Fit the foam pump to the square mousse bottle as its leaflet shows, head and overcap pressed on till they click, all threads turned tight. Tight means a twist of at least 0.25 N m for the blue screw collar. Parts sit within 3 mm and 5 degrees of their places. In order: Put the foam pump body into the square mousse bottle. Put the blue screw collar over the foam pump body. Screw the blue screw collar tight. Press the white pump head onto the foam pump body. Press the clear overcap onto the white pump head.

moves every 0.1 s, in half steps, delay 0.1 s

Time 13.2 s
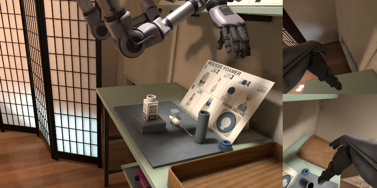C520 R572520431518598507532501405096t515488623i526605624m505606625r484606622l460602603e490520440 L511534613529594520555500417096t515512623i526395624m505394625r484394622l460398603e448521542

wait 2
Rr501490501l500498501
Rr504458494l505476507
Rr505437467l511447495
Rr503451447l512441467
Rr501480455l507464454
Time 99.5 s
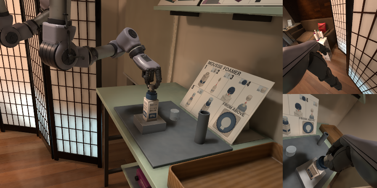C520 R514568472511599495577488437014t515531624i522561625m505559625r488543556l472541551e435531430 L359534599512594533594500465096t515512623i526395624m505394625r484394622l460398603e348530510

hold
hold
R502508501
R502516501t503525490i499486495m500488494
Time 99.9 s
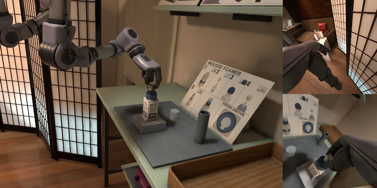C520 R514568472512599495577488437014t515531624i522561625m505559625r488543556l472541551e435531430 L359534599512594533594500465096t515512623i526395624m505394625r484394622l460398603e348530510

R500512500t501509498i500495499m500496499
Rt500499500i500501500m500501500
hold
hold
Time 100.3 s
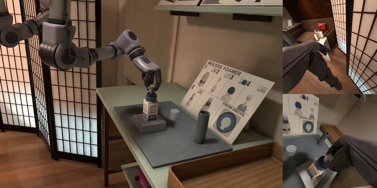C520 R514570472512599495576488437018t515529624i522563626m505561625r488543556l472541551e435531429 L359534599512594533594500465096t515512623i526395624m505394625r484394622l460398603e348530510

Rt500500499i500501500m500501500
Rt500498500i500503500m500503500
Rt500494500i501507500m500508500r500499503l500499502
Rm500509500r500499505l501498505
Rt500498501i500503500m500505500r500499505l501497505
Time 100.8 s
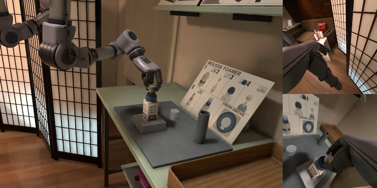C520 R514570472512599495577488437030t515524624i522569626m505569625r488542558l472539553e435531429 L359534599512594533594500465096t515512623i526395624m505394625r484394622l460398603e348530510

Rm500501500r500499505l500498505
Rm500499500r500499505l500499504
R500498500t500499500i500502500m500501500r500499504
R497482501501494503500t500495500i500505500m500505500
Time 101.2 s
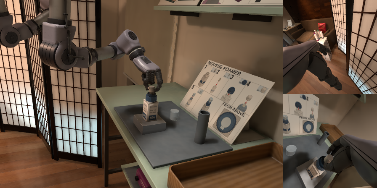C520 R514570472512599495577488437031t515524625i523570626m505570625r489541565l473537559e435531429 L359534599512594533594500465096t515512623i526395624m505394625r484394622l460398603e348530510

R495466502502488505500t500492500i501508500m500508500
R492466503502478510500t500493500i501507500m500507500
R488474504504470512500
R488480504503470514500
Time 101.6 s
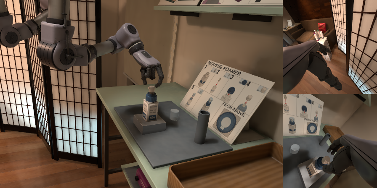C520 R513564472507600497584493446046t514517625i523578626m505578625r489540565l473537559e434531428 L359534599512594533594500465096t515512623i526395624m505394625r484394622l460398603e348530510

R488484504504472512500
R495490502503482508500
R498498499501494503500r500500501
hold
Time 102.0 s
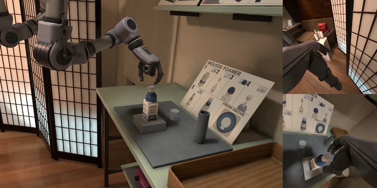C520 R510562473500600500592500461048t514516625i523578626m505578625r489540566l473537559e433530424 L359534598512594533594500465096t515512623i526395624m505394625r484394622l460398603e348530510

hold
R522500509509494499500t501499500i500501500m500501500
R545502517518486499500t501496500i500503500m500503500
R561504521524480499500m500503500
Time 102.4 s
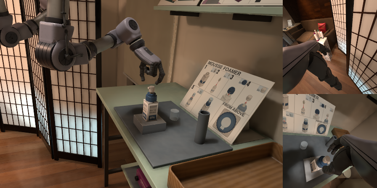C520 R513562475500600504593501464049t515515625i523579626m505579625r489540566l473537559e435530423 L359534599512594533594500465096t515512623i526395624m505394625r484394622l460398603e348530510

R564510523526478500500
R567516521528476501500i500501500
R570524520529476499500
R566530519529476499500
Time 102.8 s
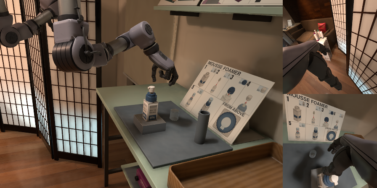C520 R529565481497597525598507483055t515512625i524581626m505582625r489540566l473537559e456526407 L359534598512594533594500465096t515512623i526395624m505394625r484394622l460398603e348530510

R564534518529476499500
R563538515529476499500
R559544514529476499500
R556550512529478499500
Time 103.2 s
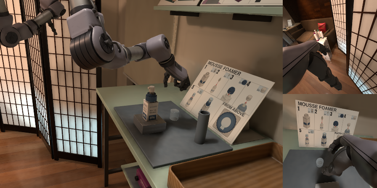C520 R542573485491590543600509502055t515512625i524582626m505582625r489540566l473537559e470520400 L359534598512594533594500465096t515512623i526395624m505394625r484394622l460398603e348530510

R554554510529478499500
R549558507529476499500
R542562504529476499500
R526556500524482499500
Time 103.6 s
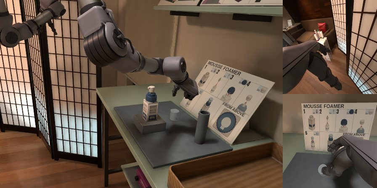C520 R552585488482579558597506522055t515512625i524582626m505582625r489540566l473537559e478519404 L359534599512594533594500465096t515512623i526395624m505394625r484394622l460398603e348530510

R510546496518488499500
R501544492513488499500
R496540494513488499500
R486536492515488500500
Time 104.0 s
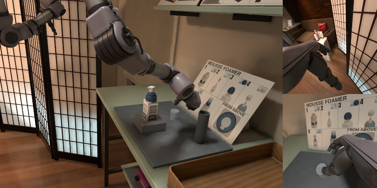C520 R552594487477572566595503531055t515512625i524582626m505582625r489540566l473537559e483518408 L359534599512594533594500465096t515512623i526395624m505394625r484394622l460398603e348530510

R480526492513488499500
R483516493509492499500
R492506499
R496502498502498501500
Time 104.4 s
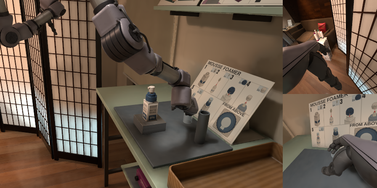C520 R549598486474567569593499536055t515512625i524582626m505582625r489540566l473537559e486516409 L359534599512594533594500465096t515512623i526395624m505394625r484394622l460398603e348530510

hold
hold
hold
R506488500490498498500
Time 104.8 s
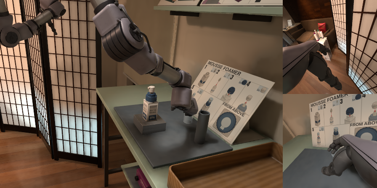C520 R549598486473567569593500537055t515512625i524582626m505582625r489540566l473537559e487516409 L359534599512594533594500465096t515512623i526395624m505394625r484394622l460398603e348530510

R517474501479498493500
R527470503474500489500
R535476504475502487500
R540488502475502487500
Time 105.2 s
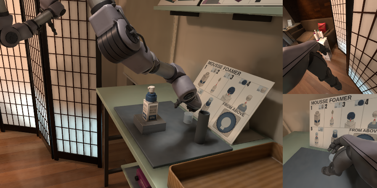C520 R554593485477579557593500538055t515512625i524582626m505582625r489540566l473537559e484517408 L359534599512594533594500465096t515512623i526395624m505394625r484394622l460398603e348530510

R542500503472502488500
R531512504476500490500
R521518507480500492500
R511516505487500495500
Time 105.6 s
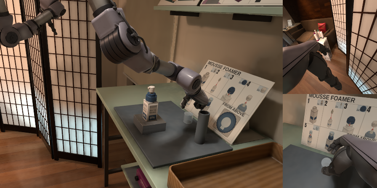C520 R562595486483589542593500537055t515512625i524582626m505582625r489540566l473537559e484519416 L359534599512594533594500465096t515512623i526395624m505394625r484394622l460398603e348530510

R506510502493500497500
hold
hold
hold
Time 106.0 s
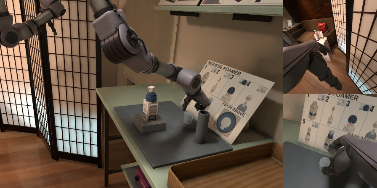C520 R562597486484591539593500537055t515512625i524582626m505582625r489540566l473537559e484520418 L359534599512594533594500465096t515512623i526395624m505394625r484394622l460398603e348530510

R498518504
R497536507498502499500
R497540507
R498534506t500502500i500498500m500498500
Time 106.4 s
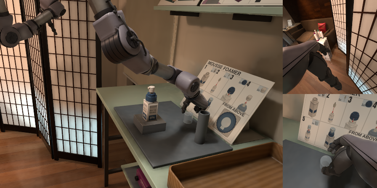C520 R562603487484591539593500537055t515512625i524582626m505582625r489540566l473537559e484521423 L359534599512594533594500465096t515512623i526395624m505394625r484394622l460398603e348530510

R498532504t500505500i500495500m500495500
R498530506
R498518504t500504500i500495500m500495500
Rt500504500i499495500m500495500
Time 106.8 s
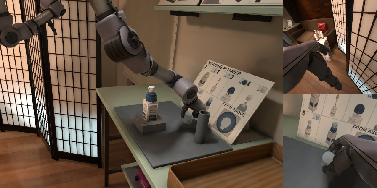C520 R561608488485591539593500537045t515516625i523576626m505576625r489540566l473537559e485521429 L359534599512594533594500465096t515512623i526395624m505394625r484394622l460398603e348530510

R501500498t500504500i499494500m500495500
Rt500504500i499494500m500495500
Rt499500500i499494500m500495500
Rt500506499i500496499m500498499
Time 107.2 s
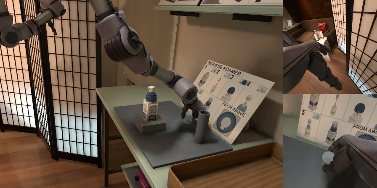C520 R561608488485591539593500537038t515518625i523571626m505571625r489540566l473537559e485521429 L359534599512594533594500465096t515512623i526395624m505394625r484394622l460398603e348530510

R500500500t501521495i499491497m500493497r500500497l500501499
Rt503534490i499486496m500488495l500500497
Rt504536488i499483495m500485494r500500497
Rt504536488i498481495m500483494r500500497l500500498
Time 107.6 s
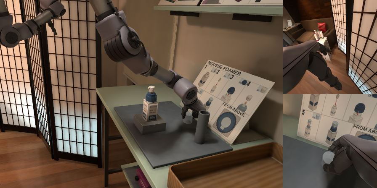C520 R561608488485591539593500537035t514521624i523570625m505571625r489540564l473538557e485521429 L359534599512594533594500465096t515512623i526395624m505394625r484394622l460398603e348530510

Rr500500497l500500498
Rr500500497l500500498
R500486500t505535488r500500497l500500498
R498462499500502500500
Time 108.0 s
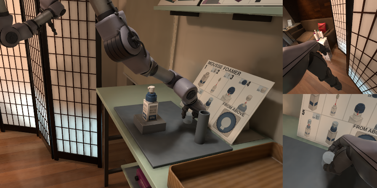C520 R561608488485591539593500536034t514521624i522570626m505570625r489541560l473538554e485521429 L359534599512594533594500465096t515512623i526395624m505394625r484394622l460398603e348530510

R491434496500506500500r500501497l500501498
R477416493500514500500
R463406491500520500500
R453402489500522500500r500501499l500501499
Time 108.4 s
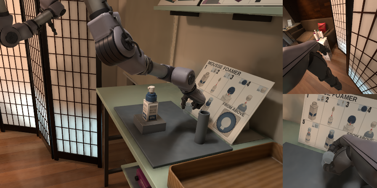C520 R557590486489591539596500528034t514521624i523570626m505570625r488541557l473538552e478521412 L359534599512594533594500465096t515512623i526395624m505394625r484394622l460398603e348530510

R447406487502522501500
R443408485502520501500
R437412480500520500500t506535488r500501500l500501499
R431418478500520500500
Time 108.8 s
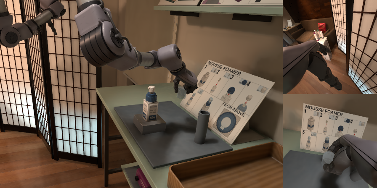C520 R547573484495591541599499514034t514521624i523570626m505570625r488542556l472539552e474518399 L359534599512594533594500465096t515512623i526395624m505394625r484394622l460398603e348530510

R422426474499522502500
R415436471499522502500
R409454468499520502500
R404476464499520502500
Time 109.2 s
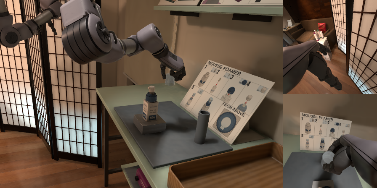C520 R529557477502591540600499497034t516521624i523570626m505570625r488543556l472540551e463514386 L359534599512594533594500465096t515512623i526395624m505394625r484394622l460398603e348530510

R414492466499518502500
R435506475499512502500
R459510483499508502500
R478508491
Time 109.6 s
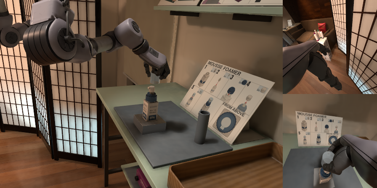C520 R515557471506592540599500486034t516521624i523570626m505570625r488543556l472540551e443517386 L359534599512594533594500465096t515512623i526395624m505394625r484394622l460398603e348530510

R491504496t503536487
R498502499500500500500
hold
hold
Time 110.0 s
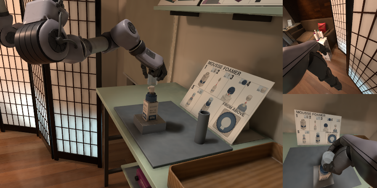C520 R514557471506592540599500486034t515521624i523570626m505570625r488543556l472540551e441517386 L359534599512594533594500465096t515512623i526395624m505394625r484394622l460398603e348530510

hold
R500514500497500501500
R498526499497500503500
R499534502
R504534502
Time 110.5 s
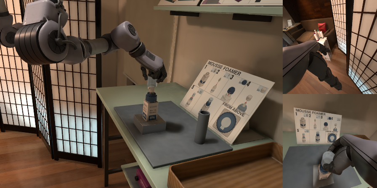C520 R513561471505592538599501486034t515521624i523570626m505570625r488543556l472540551e440518388 L359534599512594533594500465096t515512623i526395624m505394625r484394622l460398603e348530510

R504530502
R502526501500502500500
R500520500500516500500
R498514499500530500500
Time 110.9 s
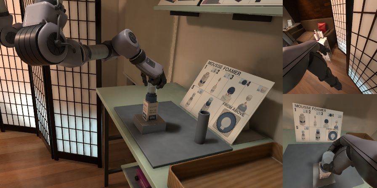C520 R514567471505592538599501484034t515521624i523570626m505570625r488543556l472540551e438520392 L359534598512594533594500465096t515512623i526395624m505394625r484394622l460398603e348530510

R496508500500536500500
R497504501500538500500
R497504501498538499500
R497504501498534499500
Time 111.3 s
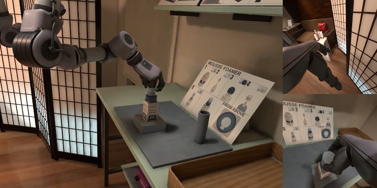C520 R514569471515592536591501458034t515521624i523570626m505570625r488543556l472540551e431524403 L359534599512594533594500465096t515512623i526395624m505394625r484394622l460398603e348530510

R497502501500522500500
hold
R500500500500502500500
hold
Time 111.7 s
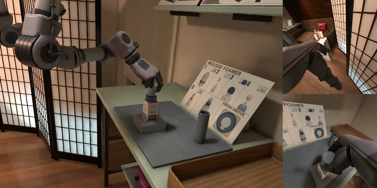C520 R514569471520592533585501447034t515521624i523570626m505570625r488543556l472540551e429526407 L359534599512594533594500465096t515512623i526395624m505394625r484394622l460398603e348530510

hold
R500502500
R500506500
R500512500
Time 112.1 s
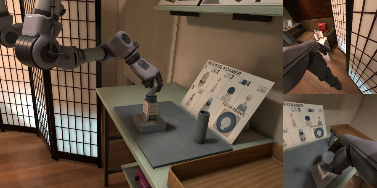C520 R514569471520592533584501446034t515521624i523570626m505570625r488543556l472540551e429526407 L359534599512594533594500465096t515512623i526395624m505394625r484394622l460398603e348530510

R501516498
R500518500
R498518499
hold
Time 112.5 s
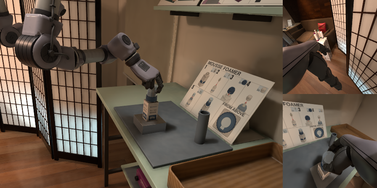C520 R514570471521592533585500447034t515521624i523570626m505570625r488543556l472540551e429526407 L359534599512594533594500465096t515512623i526395624m505394625r484394622l460398603e348530510

R496506498
R496496498
R498490499
R499484502
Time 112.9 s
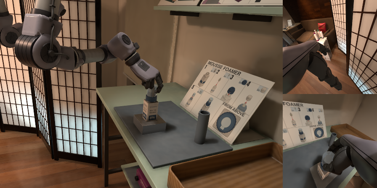C520 R514570471520592533584501446034t515521624i523570626m505570625r488543556l472540551e429526407 L359534599512594533594500465096t515512623i526395624m505394625r484394622l460398603e348530510

R501486503
hold
R500498500
hold
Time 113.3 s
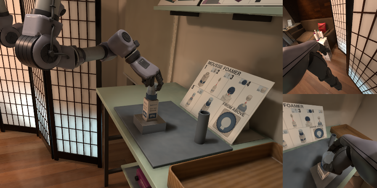C520 R514568471520592533584501446034t515521624i523570626m505570625r488543556l472540551e429526407 L359534599512594533594500465096t515512623i526395624m505394625r484394622l460398603e348530510

R500502500
R500510500
R500516500t503527492i499486496m500487495
Rt501509498i500495499m500495499
R500504500t500499500i500501500m500501500
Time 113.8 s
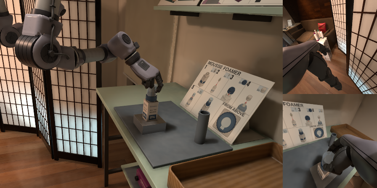C520 R514570471520592533584501446035t515520624i523570626m505571625r488543556l472540551e429526407 L359534599512594533594500465096t515512623i526395624m505394625r484394622l460398603e348530510

hold
Ri500501500m500501500
Rt500501500i500501500m500501500
Rt500498500i500503500m500503500
Rt500495500i501507500m500507500r500499503l500499502
Rt500496500i500505500r500499505l500499504
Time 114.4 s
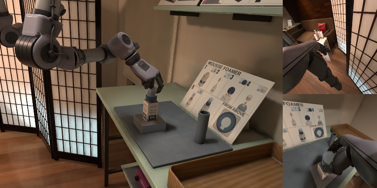C520 R514570471520592533584501446044t515516624i523575626m505576625r488543557l472540551e429526407 L359534599512594533594500465096t515512623i526395624m505394625r484394622l460398603e348530510

Rt500499500m500502500r500499505l500499504
Rr500499505l500499505
Rr500499504l500499504
Rt500501500r500498504l500499504
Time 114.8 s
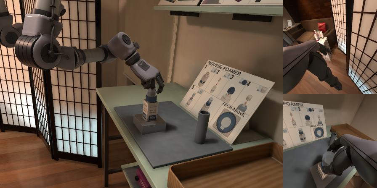C520 R514570471520592533584501447048t515515624i523578626m505578625r489541563l473538557e429526407 L359534599512594533594500465096t515512623i526395624m505394625r484394622l460398603e348530510

hold
R500496500t500499500i500502500m500502500
R498480499t500495500i500505500m500505500
R499460497t500493500i501507500m500507500
